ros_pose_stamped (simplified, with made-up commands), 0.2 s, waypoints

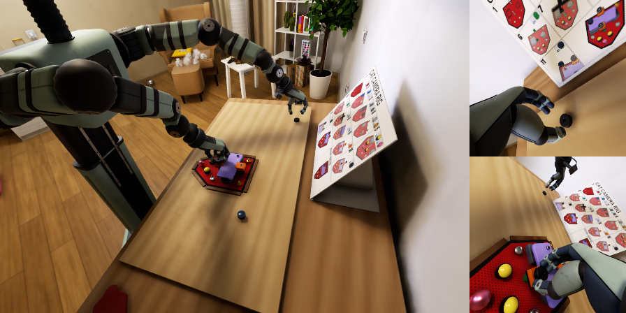R 441 40 69, -1 0 -100, 85 52 -1, 21, tips 12 23 104, 21 57 106, 5 56 105, -8 36 47. L 667 410 64, 0 0 -100, -94 -34 0, 34, tips 12 -16 105, 20 -63 105, 6 -62 106, -8 -34 55. Base. Camera 743 -467 590, -31 68 -66, 94 32 -11
right_pose: {position: {x: 0.4405, y: 0.0403, z: 0.0694}, orientation: {x: -0.488, y: -0.873, z: 0.003, w: 0.003}}
right_gripper: {position: 0.0210}
right_thumb: {thumb_x: 0.0122, thumb_y: 0.0229, thumb_z: 0.1044}
right_index: {index_x: 0.0205, index_y: 0.0573, index_z: 0.1056}
right_middle: {middle_x: 0.0049, middle_y: 0.0556, middle_z: 0.1050}
right_ring: {ring_x: -0.0083, ring_y: 0.0358, ring_z: 0.0465}
left_pose: {position: {x: 0.6670, y: 0.4100, z: 0.0639}, orientation: {x: 0.819, y: -0.573, z: -0.002, w: 0.000}}
left_gripper: {position: 0.0341}
left_thumb: {thumb_x: 0.0122, thumb_y: -0.0160, thumb_z: 0.1050}
left_index: {index_x: 0.0202, index_y: -0.0630, index_z: 0.1054}
left_middle: {middle_x: 0.0055, middle_y: -0.0623, middle_z: 0.1058}
left_ring: {ring_x: -0.0084, ring_y: -0.0342, ring_z: 0.0552}
base: {forward: 0.0000, left: 0.0000, turn_left: 0.000}

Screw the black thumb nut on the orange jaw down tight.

right_pose: {position: {x: 0.4407, y: 0.0412, z: 0.0704}, orientation: {x: -0.096, y: -0.995, z: 0.001, w: 0.002}}
right_gripper: {position: 0.0305}
right_thumb: {thumb_x: 0.0122, thumb_y: 0.0189, thumb_z: 0.1044}
right_index: {index_x: 0.0206, index_y: 0.0613, index_z: 0.1056}
right_middle: {middle_x: 0.0049, middle_y: 0.0613, middle_z: 0.1050}
right_ring: {ring_x: -0.0083, ring_y: 0.0348, ring_z: 0.0505}
left_pose: {position: {x: 0.6668, y: 0.4103, z: 0.0644}, orientation: {x: 0.818, y: -0.576, z: -0.003, w: -0.001}}
left_gripper: {position: 0.0339}
left_thumb: {thumb_x: 0.0121, thumb_y: -0.0158, thumb_z: 0.1050}
left_index: {index_x: 0.0203, index_y: -0.0638, index_z: 0.1054}
left_middle: {middle_x: 0.0056, middle_y: -0.0622, middle_z: 0.1058}
left_ring: {ring_x: -0.0083, ring_y: -0.0342, ring_z: 0.0549}
base: {forward: -0.0003, left: 0.0001, turn_left: 0.000}
